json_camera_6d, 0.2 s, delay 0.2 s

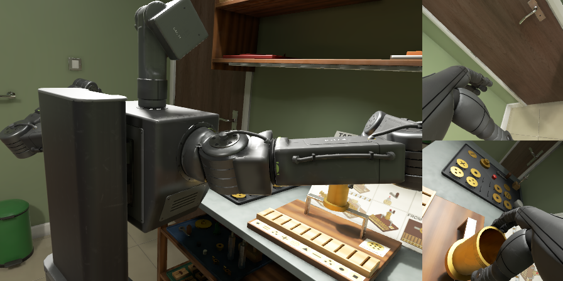R 384 117 836, -5 97 22, -33 -23 92, 61, tips 12 2 105, 20 76 105, 5 76 106, -8 33 51, -18 34 46. L -423 -97 1227, 5 84 54, -30 53 -79, 81, tips 13 10 103, 18 -89 104, 3 -90 105, -11 -90 102, -24 -88 86. Base. Camera 1304, 6 -97 -24
{"right": {"position": [0.384, 0.117, 0.836], "rotation": [-0.944, 0.026, -0.330, -0.327, -0.228, 0.917], "gripper": 0.061, "thumb": [0.012, 0.002, 0.105], "index": [0.020, 0.076, 0.105], "middle": [0.005, 0.076, 0.106], "ring": [-0.008, 0.033, 0.051], "little": [-0.018, 0.034, 0.046]}, "left": {"position": [-0.423, -0.097, 1.227], "rotation": [0.952, 0.124, -0.280, -0.302, 0.530, -0.793], "gripper": 0.081, "thumb": [0.013, 0.010, 0.103], "index": [0.018, -0.089, 0.104], "middle": [0.003, -0.090, 0.105], "ring": [-0.011, -0.090, 0.102], "little": [-0.024, -0.088, 0.086]}, "base": [0.000, 0.000, 0.000]}

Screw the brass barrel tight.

{"right": {"position": [0.383, 0.116, 0.836], "rotation": [-0.852, 0.077, -0.518, -0.521, -0.230, 0.822], "gripper": 0.061, "thumb": [0.012, 0.002, 0.105], "index": [0.020, 0.076, 0.105], "middle": [0.005, 0.076, 0.106], "ring": [-0.008, 0.034, 0.055], "little": [-0.017, 0.033, 0.050]}, "left": {"position": [-0.423, -0.097, 1.227], "rotation": [0.952, 0.124, -0.280, -0.302, 0.529, -0.793], "gripper": 0.081, "thumb": [0.013, 0.010, 0.103], "index": [0.018, -0.089, 0.104], "middle": [0.003, -0.090, 0.105], "ring": [-0.011, -0.090, 0.102], "little": [-0.024, -0.088, 0.086]}, "base": [0.000, 0.000, 0.000]}
